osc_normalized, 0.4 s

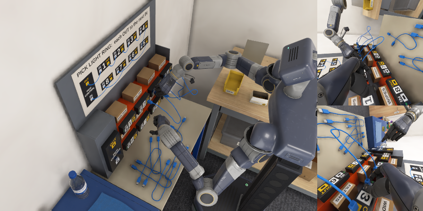R 641 -27 271, 70 2 -72, -16 98 -13, 1, tips 20 37 124, 16 61 126, 6 45 62, -10 43 56, -22 42 51. L 538 202 268, 71 0 -70, 0 100 0, 22, tips 15 -21 124, 15 -72 126, 7 -43 74, -10 -40 66, -21 -39 59. Base. Camera 194 839 1280, 29 -58 -76, -89 -46 1

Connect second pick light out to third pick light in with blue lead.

[0.006, 0.002, -0.002, 0.016, -0.003, -0.012, 0.99, 0.016, 0.006, -0.006, 0.000, 0.000, 0.000, 0.000, 0.000, 0.000, 0.000, 0.000, 0.000, 0.000, 0.000, 0.000, 0.003, 0.001, -0.002, 0.000, 0.000, 0.000, 0.55, 0.000, 0.000, 0.000, 0.000, 0.000, 0.000, 0.000, 0.000, 0.000, 0.000, 0.000, 0.000, 0.000, 0.000, 0.000, 0.000, 0.000, 0.000]
